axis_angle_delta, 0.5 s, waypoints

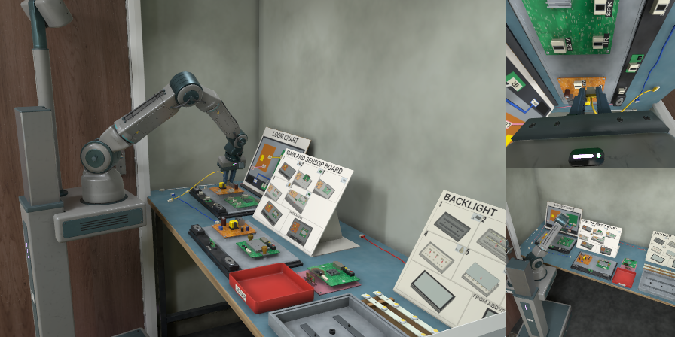R 604 44 917, 6 43 -90, -100 9 -2, 19. Base. Camera -392 -1655 1431, 54 81 -23, 83 -55 0

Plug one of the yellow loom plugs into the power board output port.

position: 3.6 2.8 -1.2; rotation: 0.97 -0.04 -0.23 12.5; gripper: 0.0
